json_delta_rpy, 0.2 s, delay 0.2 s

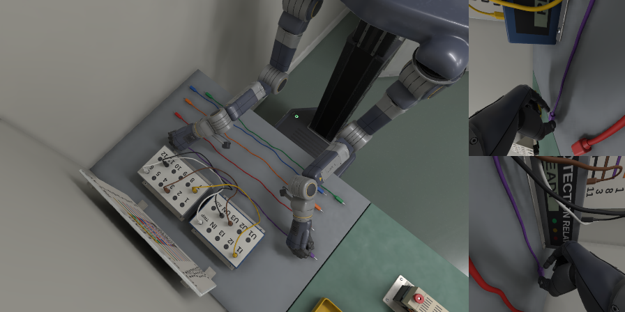R 613 -327 19, 1 -73 -68, 100 2 0, 9, tips 15 30 124, 15 63 125, 7 44 74, -10 40 66, -21 39 59. L 604 294 17, 0 73 -68, -100 0 0, 9, tips 15 -30 124, 15 -64 125, 7 -44 74, -10 -41 66, -21 -39 60. Base. Camera 765 182 1082, -22 -26 -94, -68 73 -5

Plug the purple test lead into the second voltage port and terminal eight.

{"right": {"position": {"x": -0.2, "y": 0.2, "z": -1.0}}, "left": {"position": {"x": -0.2, "y": 0.0, "z": -0.7}}}
